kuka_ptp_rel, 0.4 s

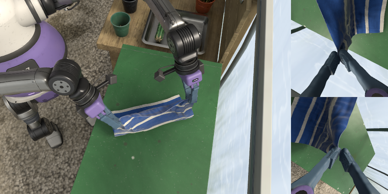R joints 108 -19 -91 40 -92 68 -24, 616 197 1196, 50 31 -81, 86 -15 48, 1. L joints -51 140 46 59 118 -69 90, 665 442 1196, 40 3 -92, -91 16 -39, 1. Torso joints 276. Camera 876 136 1886, -37 24 -90, 52 85 1

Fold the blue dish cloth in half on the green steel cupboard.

R: GRIP(0.0)
L: GRIP(0.0)
